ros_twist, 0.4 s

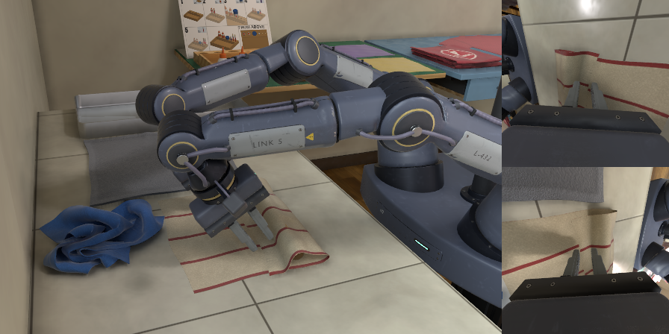R 547 -79 34, -54 1 -84, -84 2 54, 22. L 549 71 33, -55 1 -84, 84 -2 -55, 22. Base. Camera 811 660 480, -34 -83 -44, -93 37 3

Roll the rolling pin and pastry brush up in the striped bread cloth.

right_twist: {linear: {x: -0.013, y: 0.000, z: 0.063}, angular: {x: -0.02, y: -0.48, z: 0.00}}
right_gripper: {position: 0.022}
left_twist: {linear: {x: -0.011, y: 0.000, z: 0.063}, angular: {x: 0.00, y: -0.49, z: 0.00}}
left_gripper: {position: 0.022}
cmd_vel: {linear: {x: 0.000, y: 0.000}, angular: {z: 0.000}}
